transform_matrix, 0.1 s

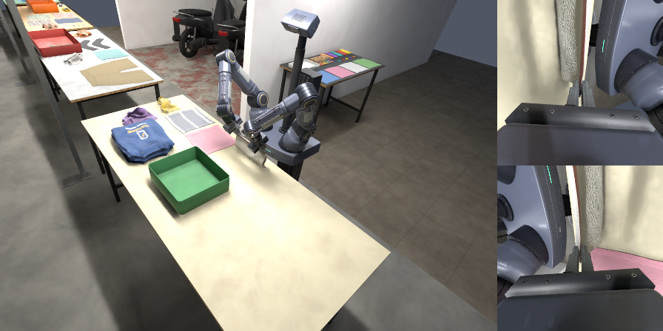R 299 -95 115, -50 0 -87, 87 0 -50, 5. L 300 130 116, -50 -1 -87, -87 0 50, 5. Base. Camera 1209 974 1045, -53 -55 -64, -76 64 8
right matrix: 0.004 0.868 -0.497 0.299 1.000 -0.001 0.005 -0.095 0.004 -0.497 -0.868 0.115; gripper: 0.005
left matrix: 0.002 -0.867 -0.499 0.300 -1.000 0.002 -0.007 0.130 0.007 0.499 -0.867 0.116; gripper: 0.005
base: 0.000 0.000 0.000

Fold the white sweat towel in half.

right matrix: 0.004 0.850 -0.528 0.311 1.000 -0.002 0.005 -0.096 0.003 -0.528 -0.850 0.103; gripper: 0.000
left matrix: 0.002 -0.848 -0.530 0.312 -1.000 -0.002 0.000 0.131 -0.001 0.530 -0.848 0.103; gripper: 0.000
